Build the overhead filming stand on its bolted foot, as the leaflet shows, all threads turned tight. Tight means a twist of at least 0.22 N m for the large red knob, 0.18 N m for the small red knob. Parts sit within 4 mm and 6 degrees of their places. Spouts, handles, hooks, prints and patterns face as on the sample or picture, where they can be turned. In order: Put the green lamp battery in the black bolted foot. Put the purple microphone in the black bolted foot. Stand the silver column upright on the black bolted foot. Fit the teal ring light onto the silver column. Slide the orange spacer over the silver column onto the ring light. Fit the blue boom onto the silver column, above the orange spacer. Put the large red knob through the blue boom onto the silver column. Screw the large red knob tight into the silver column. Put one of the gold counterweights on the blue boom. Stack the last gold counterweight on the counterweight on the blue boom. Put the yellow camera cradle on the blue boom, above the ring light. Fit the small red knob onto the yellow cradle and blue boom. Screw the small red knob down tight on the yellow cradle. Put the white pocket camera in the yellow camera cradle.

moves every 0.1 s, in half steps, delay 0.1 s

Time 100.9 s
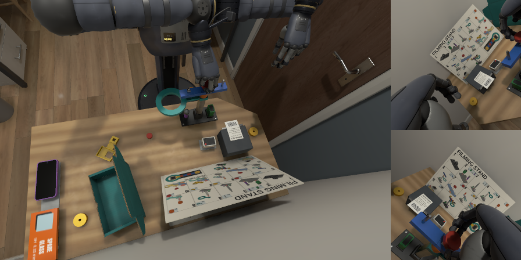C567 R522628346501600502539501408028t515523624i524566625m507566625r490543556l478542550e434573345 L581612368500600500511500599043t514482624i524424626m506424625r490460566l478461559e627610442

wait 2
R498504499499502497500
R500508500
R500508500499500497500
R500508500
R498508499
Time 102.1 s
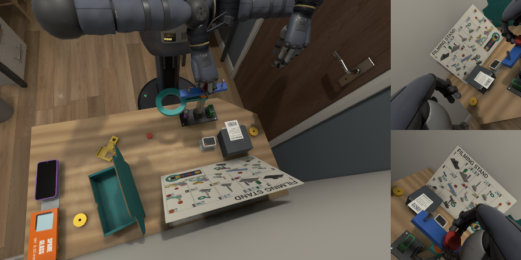C567 R522631346503600500539499408028t515523624i524566625m507566625r490543555l478542550e434574344 L581612368500600500511500599043t514482624i524424626m506424625r490460566l478461559e627610441

Rt502517496i499491498m499492497
Rt502519496m499491497
Rt502518496
R500502500501508503500m500492497
R500502500501518504500t502517496
R500502500501534503500
R500502500502550501500
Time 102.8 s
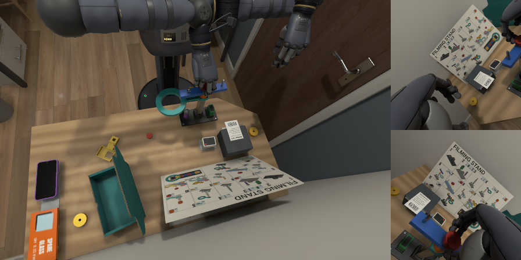C567 R522631346502600501530500405027t515523624i524566626m506566625r490543555l478542550e436573344 L581612368500600500511500599043t514482624i524424626m506424625r490460566l478461559e627610442

R500502500502568501500e561474527
R500502500501580503500t502516496m500493497
R500502500501586503500
R500502500501588503500 L500500500
R500502500501588503500m500493498e566496525
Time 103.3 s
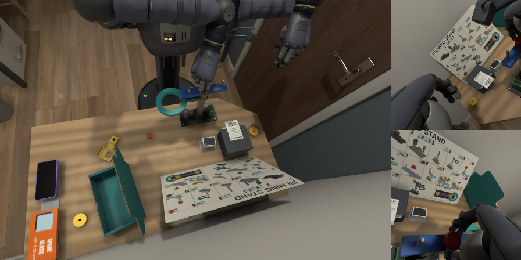C567 R522631346502600501463502407028t515523624i524566626m506566625r490543555l478542550e452568351 L582612368500600500511500599043t514482624i524424626m506424625r490460566l478461559e627610441

R500502500502586501500e558514510
R500502500500586500500e550530495
R501502498501580503500
R501502498501550503500
R500502500500518500500
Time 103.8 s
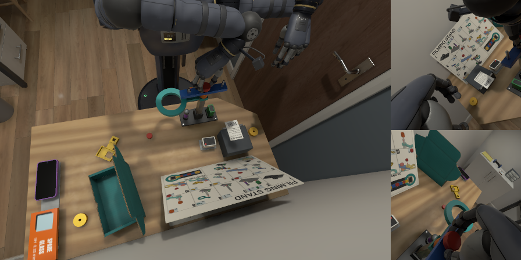C567 R522631346501600501409502458028t514523624i524566626m507566625r490543555l478542550e466572353 L581612368500600500511500599043t514482624i524424626m506424625r490460566l478461559e627610442

hold
hold
hold
Rt502512497i499494498m499494498
Rt501504499i500498499m500498499
R500502500500496500500t500499500i500501500m500501500
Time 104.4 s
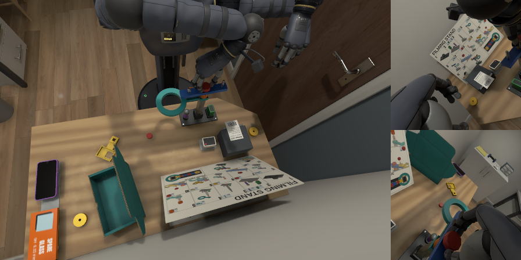C567 R522631346501600501408501461028t514523624i524566625m506566625r490543555l478542550e467572353 L581612368500600500511500599043t514482624i524424626m506424625r490460566l478461559e627610442

R500502500500488500500t500498500i500502500m500502500
R500502500500474500500t500497500i500503500m500504500
R498500499501458498500t500496500i500504500m500504500
R498500499501432498500i500507500m500507500r500498504l501499503
R500500500498410499500t501499500m500505500e449486490
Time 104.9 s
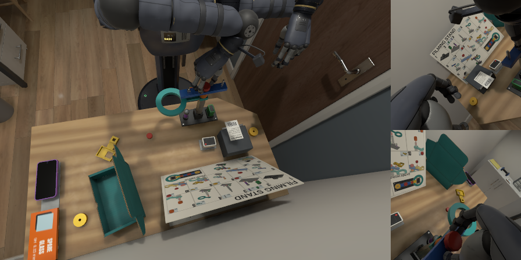C567 R522632346502600501421502439037t514518624i524570625m507571625r490543556l478542550e465572352 L582612368500600500511500599043t514482624i524424626m506424625r490460566l478461559e627610442

R500500500498402499500r500498507l501498506e435472501
R497498501499400497500i499501500r500500504l500499503
R497498501499400497500t500501500r500500502
R498500499498400499500r500500502l500500502
R501500498498400499500
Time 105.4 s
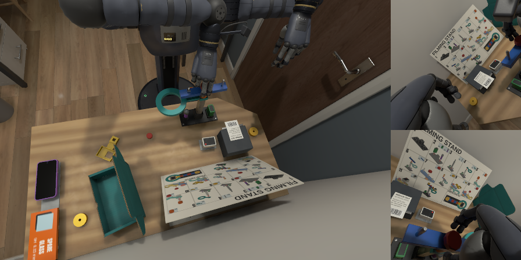C567 R522632347502600501502501400042t515518624i523575625m507575625r490541562l478540556e447570348 L581612368500600500511500599043t514482624i524424626m506424625r490460566l478461559e627610441

R500500500500400500500r500500502
R499500502501400498500r500500502l501500502
R498500499499400497500
R499500497499402497500e441568475
R501500498499404497500
